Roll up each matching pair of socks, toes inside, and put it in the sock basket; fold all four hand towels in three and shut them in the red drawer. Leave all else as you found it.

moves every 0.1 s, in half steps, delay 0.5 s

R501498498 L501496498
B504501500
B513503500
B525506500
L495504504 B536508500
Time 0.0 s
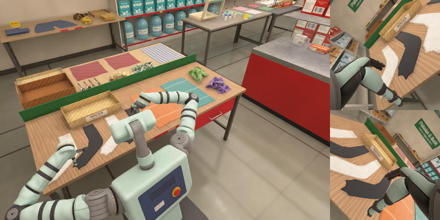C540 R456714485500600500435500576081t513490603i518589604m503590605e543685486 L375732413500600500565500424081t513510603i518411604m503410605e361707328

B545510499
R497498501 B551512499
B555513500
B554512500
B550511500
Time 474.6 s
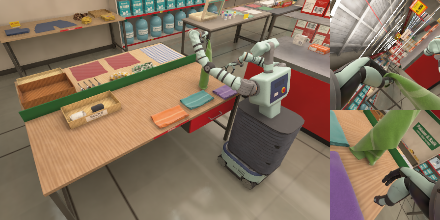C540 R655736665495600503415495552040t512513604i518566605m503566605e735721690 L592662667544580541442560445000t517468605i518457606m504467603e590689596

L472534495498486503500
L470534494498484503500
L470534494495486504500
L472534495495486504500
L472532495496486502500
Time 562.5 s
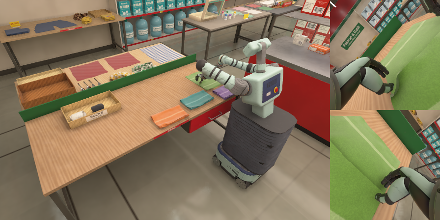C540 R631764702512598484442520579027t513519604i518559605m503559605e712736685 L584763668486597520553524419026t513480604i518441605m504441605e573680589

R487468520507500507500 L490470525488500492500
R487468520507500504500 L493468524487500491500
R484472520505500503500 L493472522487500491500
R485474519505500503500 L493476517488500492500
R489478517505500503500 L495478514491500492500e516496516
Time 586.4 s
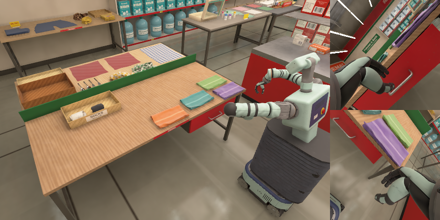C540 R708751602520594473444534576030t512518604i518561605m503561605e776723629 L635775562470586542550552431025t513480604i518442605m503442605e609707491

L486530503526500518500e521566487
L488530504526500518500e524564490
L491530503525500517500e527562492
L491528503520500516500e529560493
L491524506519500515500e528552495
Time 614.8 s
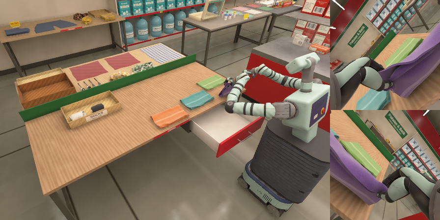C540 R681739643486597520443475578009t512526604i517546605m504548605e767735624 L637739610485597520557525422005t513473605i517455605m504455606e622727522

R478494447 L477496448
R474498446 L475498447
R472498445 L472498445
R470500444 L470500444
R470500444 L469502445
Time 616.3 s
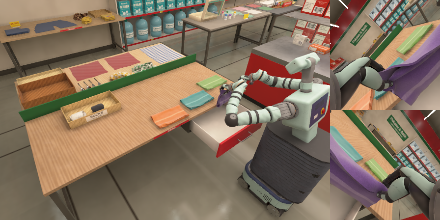C540 R660732603486597520443476579009t512526604i517546605m504548605e735730612 L616731570485597520557525422005t513473605i517455605m504455606e611718477

R474548478e489488495 L474548478
R482548483e492504490 L481550482
R491548489 L488550489
R496548495 L493548496
R498550499 L498548499
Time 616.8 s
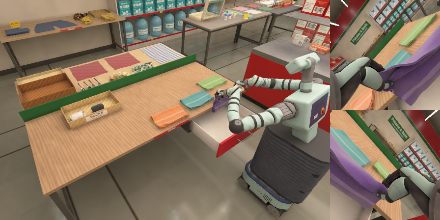C540 R650739593486597520443476579009t512525604i517546605m504548605e728729605 L606739561486597520557525422005t513473605i517455605m504455606e614718462

R500550500 L498550499
R500552500 L498552499
R500554500e505512496 L500554500
R500550500e504510498 L502552501
R502546501e502512497 L500546500
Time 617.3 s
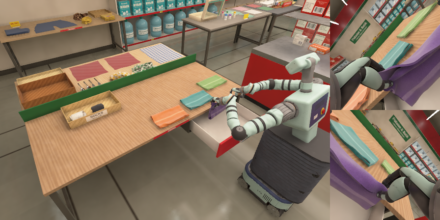C540 R644754589486597520443475578009t512525604i517546605m504548605e726731603 L600754557486597520557525422005t513473605i517455605m504455606e617726456

R503536499e502512497 L501536498
R503524499e502506497 L503524499
R503512499 L503510499
hold
hold
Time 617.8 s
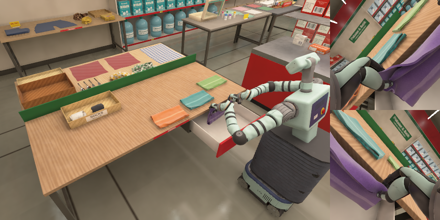C540 R643769590486597520443475578009t512525604i517546605m504548605e728735601 L599769557485597520557525422005t513473605i517455605m504455606e621736456

hold
hold
hold
R504494501 L502494501
hold
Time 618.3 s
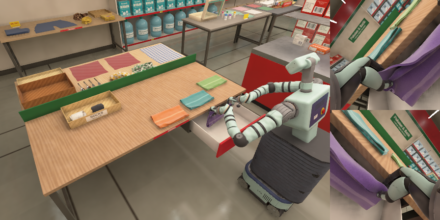C540 R643776590486597520443475578009t512525604i517546605m504548605e728737601 L599776557485597520557525422005t513473605i517455605m504455606e623740456

hold
hold
hold
hold
R503504499 L503500499
R502512501 L503504499
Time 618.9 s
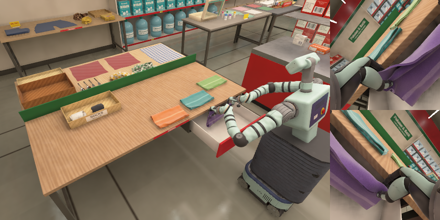C540 R644776590486597520443476578009t512525604i517546605m504548605e728737601 L599775558485597520557525422005t513473605i517455605m504455606e623740456

R502522501 L502508501
R502526501 L500512500
R503528499 L504516498
R506528494 L506518494
R512524486 L513518485498500499500
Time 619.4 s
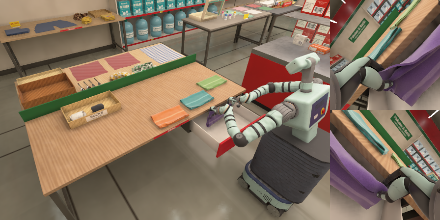C540 R644777590486597520443476578009t512525604i517546605m504548605e728738601 L599776558485597520557525422005t513473605i517455605m504455606e623740456

R517520478 L520516475
R524520472e504514493 L524516468498500499500
R524520472 L524518468497500498500
R521520476497500498500 L522520471493500496500
R518520476493500496500 L520522475492500494500
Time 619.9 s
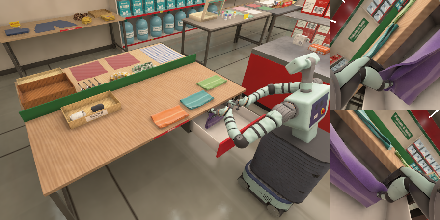C540 R644785590486597520443476578009t512525604i517546605m504548605e729741599 L600781557486597520557524422005t513473605i517455605m504455606e625743456

R517520478492500494500 L518524476492502494500
R516522480492500494500i500486494 L518524476490502493500
R516520480493500496500 L518524476490500493500
R516520480492500494500 L517524478492500494500
R515520481492500494500t503524491i499486494 L517524478490500493500
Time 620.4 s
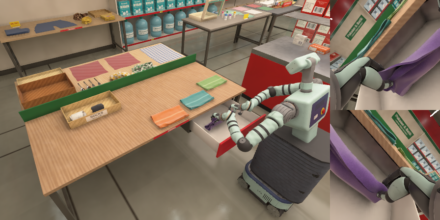C540 R649791583487597518443477579009t512525604i517546605m504548605e731746597 L606787549488598516558520421005t513473605i517455605m504455606e628744449

R514520483492500494500e501504496 L516526477488500492500
R514522483490500493500 L515526478488500492500
R514520483490500493500m500491496 L516526480488500492500
R514520483490500493500 L516526480488500492500i499514494
R515520481490500493500 L516526480488500492500
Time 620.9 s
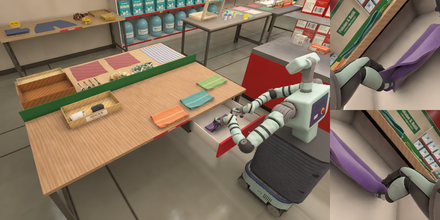C540 R653798577492599511442486580009t512525605i518545605m504547605e733750595 L610795542494600508558510419005t513473605i517456605m504456605e630743446

R514518483492500494500 L515524481488500492500
R513514485493500496500 L513520485492500494500t502475490
R511510488495500497500 L511514488493500496500m500508496
R508506491497500498500 L508510491495500497500
L503504495
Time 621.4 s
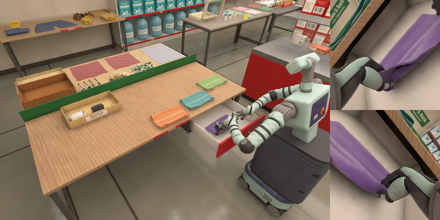C540 R657805572498600502441497581009t513524605i520544605m504546605e734752593 L615804536502600497559496419005t513473605i517456605m504456605e630743446

R504500498498500499500t503526491 L502500497
hold
Ri497487495
Rt503525491i497488495m500492497
R503494499498500499500t502517494i497496498m500500499 L503494499t501485495i500504498m500500499
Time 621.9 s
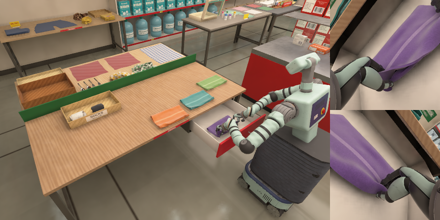C540 R659809568501600498442503581009t512524605i520544605m504546605e735754591 L617809533507599491558488420004t513473605i517457605m504456605e630744446

R503492499497500498500t500500499i499512501m500513501 L503490499498500499500t500503499i501487501m499485501
R503490499495500497500t501487499i499520500m500521500 L501488498t500516500i501477501m500476501
R503488499495500497500t501484500i500524500 L501488498498500499500t500519500i500479500m500477500
R504490498495500497500t501483499i499522498m500515499 L504490498497500498500t500518500i500478498m500481499
R504492498t500492500i500511500m500507500e495492504 L504492498497500498500t500508499i500487498m500487498
R505492496497500498500t500498500i500502500 L504492498497500498500t500502500i500495500m500496500
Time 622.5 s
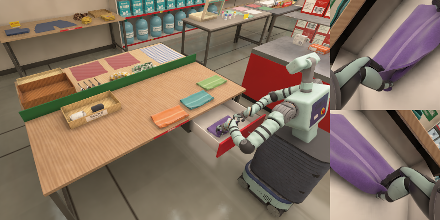C540 R659808568502600497442504581009t512523605i519544605m503546605e735755591 L617809533507599491558488420005t513474605i517456605m504456605e630744446

R505492496495500497500 L504492498497500498500i500502501m500502501
R504494498495500497500t500502500 L504492498497500498500t500499500m500504501
R504494498495500497500i500499500 L504492498497500498500
R503492495495500497500 L505492496497500498500
R503492495497500498500 L505492496497500498500
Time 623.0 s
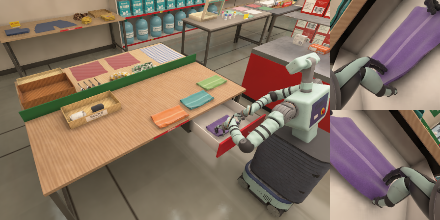C540 R660807568505600493442509581051t513508604i518572605m503569605e735754592 L618807532509599488558485420051t513492605i518428605m503428605e629742446

R505494496497500498500 L503494495497500498500
R506494494495500497500 L503494495496500499500
R506494494495500497500 L505494496496500499500
R506496494495500497500 L505494496497500498500
R505496496495500497500 L503496495497500498500
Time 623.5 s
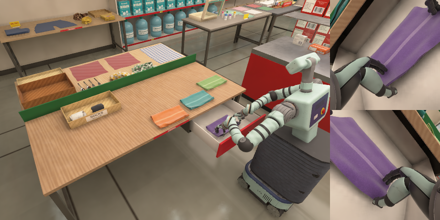C540 R661806567509599488442515580049t513509605i518570605m503570605e734753593 L618806531511598485558481420048t513491604i518430606m503430605e628740447

R505496496497500498500 L505496496497500498500
L505496496
hold
hold
hold
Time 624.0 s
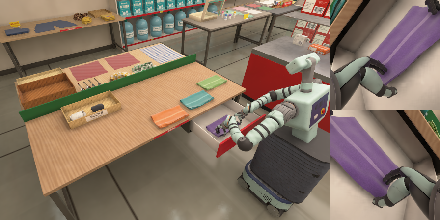C540 R662805565512598484443520580049t513509605i518570605m503570605e735753593 L619805530513597482557478421048t513491604i518430606m503430605e627739447

R503482495 L501482503
R504466493 L499466504502500501500
R506450494 L498448506503500502500
R506434494e489480512 L496434507503500502500
R506420499502500501500 L497420508503500502500
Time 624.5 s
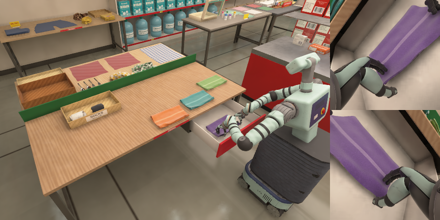C540 R662805565513598483443522579049t513509605i518570605m503570605e735753593 L620805529514597480557476421048t513491604i518430606m503430605e626739447

R502410504503500502500 L499410509505500503500
R502406508503500502500e478446526 L500406510505500503500e483444503
R501406513506500502500e471412543 L502406511505500503500
R500414514506500502500e474404543 L503414514505500503500
R501424520505500503500 L503424517505500503500
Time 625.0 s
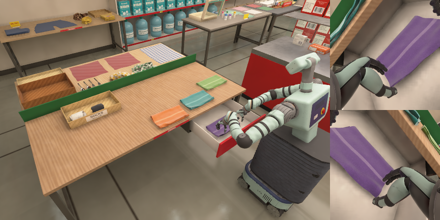C540 R663793563512598483443521579049t513509605i518570605m503570605e734751594 L618793531513598482557478421048t513491604i518430606m503430605e624732447

R501434530505500503500 L502436526505500503500
R503446538505500503500 L504446537505500503500
R505452554507500504500 L507452553507500504500
R507454568507500504500 L507456568507500504500
R511460580507500504500 L508460580507500504500
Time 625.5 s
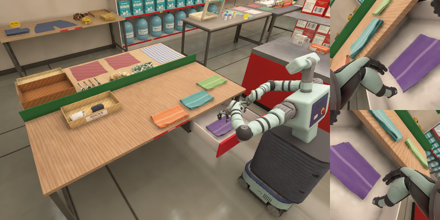C540 R662769567509599487442516580049t513509605i518570605m503570605e728734603 L618769535509599487558484420048t513491604i518430606m503430605e619716447

R511464587507500504500e542502531 L510462589508500506500
R510468592507500504500e543510526 L512466593508500506500
R511474594508500506500 L511472594508500506500
R509484590508500506500 L510482592508500506500
R507488587508500506500 L508488588508500506500
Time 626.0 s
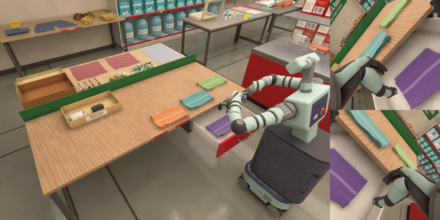C540 R663756582505600493442509581049t513509605i518570605m503570605e731724611 L619756549505600492559491420048t513491604i518430606m503430605e614714458

R510494584508500506500e533524508 L508494585510500507500
R513498584510500507500 L510498584512500508500
R513500584510502507500 L513500584512500508500
R512500586510502507500 L512500586510500507500
R509502586510500507500 L509502586511500505500
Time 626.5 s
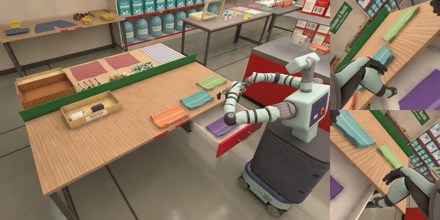C540 R664750607500600499441501581049t513509605i518570605m503570605e743725619 L620749575501600498559498419048t513491604i518430606m503430605e611723485

R508502585510500507500 L506504584513500506500
R504502583510500507500 L500506582512500508500
R497502580509500508500 L495506579512500508500
R486504575510500510500 L486506575512500508500
R477506569512500508500 L477508569512500508500
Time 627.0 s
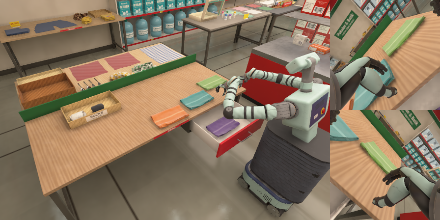C540 R666750632495600507442492581049t513509605i518570605m503570605e753728622 L622749599495600506559508419048t513491604i518430606m503430605e616728507

R471510560510500507500 L470512562512500508500
R471512553509500508500 L469514554510500507500
R473508540507500507500 L473512540509500504500
R480506525505500503500 L478508526508500503500
R489502509503500502500 L485504512
